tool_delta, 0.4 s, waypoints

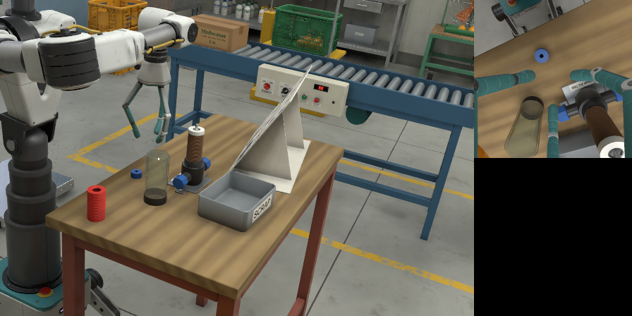R -163 573 1348, 0 100 0, 98 0 21, 55, tips 0 -34 199, 29 17 200, -29 17 199. Camera 704, 5 41 91, 99 -12 0

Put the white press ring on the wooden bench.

R476594413500500502499t500501500i500500499m500500500
